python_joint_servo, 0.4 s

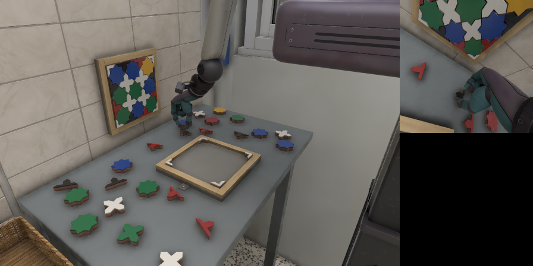R joints 25 81 10 94 -5 -31 -15, 538 -100 48, 0 0 -100, 99 -11 0, 18, tips 15 24 124, 15 70 126, 6 43 74, -10 40 66, -22 39 59. Torso joints 972. Base. Camera -7 540 449, 52 -71 -47, -81 -59 -1
arm.servo_j([0.436, 1.422, 0.170, 1.646, -0.090, -0.542, -0.265])
arm.gripper.move(0.018)
arm.move_thumb(0.015, 0.024, 0.124)
arm.move_index(0.015, 0.070, 0.126)
arm.move_middle(0.006, 0.043, 0.074)
arm.move_ring(-0.010, 0.040, 0.066)
arm.move_little(-0.022, 0.039, 0.059)
torso.move(0.972)
base.move(0.000, 0.000, 0.000)

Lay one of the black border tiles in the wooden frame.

arm.servo_j([0.436, 1.504, 0.167, 1.576, -0.106, -0.553, -0.262])
arm.gripper.move(0.009)
arm.move_thumb(0.015, 0.029, 0.124)
arm.move_index(0.015, 0.063, 0.126)
arm.move_middle(0.006, 0.044, 0.075)
arm.move_little(-0.021, 0.039, 0.060)
